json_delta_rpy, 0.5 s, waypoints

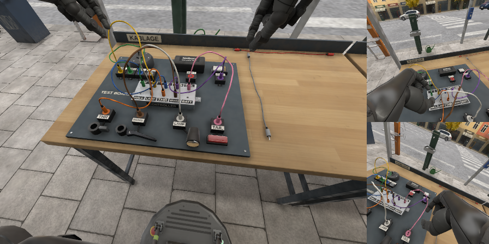R 443 -79 290, 0 29 -96, 100 0 0, 10, tips 14 30 124, 15 65 126, 6 44 74, -10 40 66, -22 39 59. L 473 239 288, 8 -48 -88, -98 -18 0, 10, tips 15 -29 124, 15 -64 125, 6 -44 74, -10 -40 66, -21 -39 59. Base. Camera 146 16 420, 57 8 -82, 13 -99 -2

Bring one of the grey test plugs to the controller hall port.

{"right": {"position": {"x": 0.8, "y": -4.6, "z": -0.8}, "rotation": {"roll": 0.2, "pitch": 0.1, "yaw": 0.0}, "thumb": {"thumb_x": 0.1, "thumb_y": 0.0, "thumb_z": 0.0}, "index": {"index_x": 0.6, "index_y": -0.3, "index_z": -0.1}, "middle": {"middle_x": -0.2, "middle_y": -0.1, "middle_z": 0.0}, "ring": {"ring_x": 0.0, "ring_y": 0.0, "ring_z": 0.1}, "little": {"little_x": 0.3, "little_y": 0.0, "little_z": -0.5}}, "left": {"position": {"x": 1.1, "y": -5.1, "z": 0.3}, "rotation": {"roll": 0.1, "pitch": 0.0, "yaw": 0.0}, "thumb": {"thumb_x": 0.1, "thumb_y": 0.2, "thumb_z": 0.0}, "index": {"index_x": -0.2, "index_y": -0.4, "index_z": 0.0}, "middle": {"middle_x": 0.0, "middle_y": 0.1, "middle_z": 0.5}, "ring": {"ring_x": 0.0, "ring_y": 0.0, "ring_z": 0.6}, "little": {"little_x": 0.7, "little_y": 0.0, "little_z": -0.1}}, "base": {"forward": 34.6, "left": -77.9, "turn_left": 0.1}}
